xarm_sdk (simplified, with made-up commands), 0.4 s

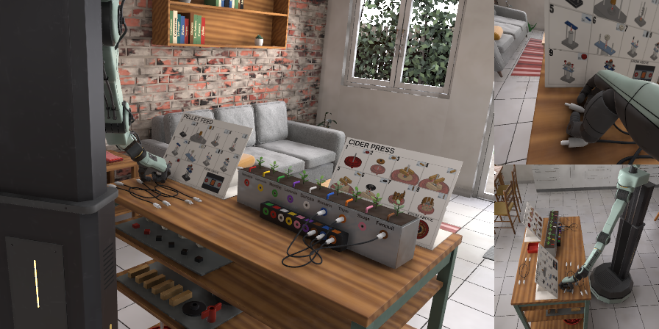R 798 158 849, 31 19 -93, 51 -86 0, 13, tips 22 35 129, 23 81 131, 8 53 90, -13 48 80. Base. Camera -909 -567 1468, 94 18 -28, 20 -98 5
arm.set_servo_cartesian([798.5, 158.2, 848.8, 179.9, -21.3, 30.9])
arm.set_gripper_position(98)
arm.move_thumb(22.2, 34.6, 128.9)
arm.move_index(22.7, 81.1, 131.4)
arm.move_middle(8.3, 52.8, 89.7)
arm.move_ring(-13.3, 48.5, 79.7)
base.move(0.0, 0.0, 0.0)

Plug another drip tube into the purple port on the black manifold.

arm.set_servo_cartesian([795.8, 157.3, 844.6, 180.0, -21.0, 30.5])
arm.set_gripper_position(59)
arm.move_thumb(22.3, 38.1, 128.9)
arm.move_index(23.3, 75.6, 131.3)
arm.move_middle(8.3, 52.4, 89.3)
arm.move_ring(-13.4, 48.8, 79.3)
base.move(-0.1, 0.0, 0.0)
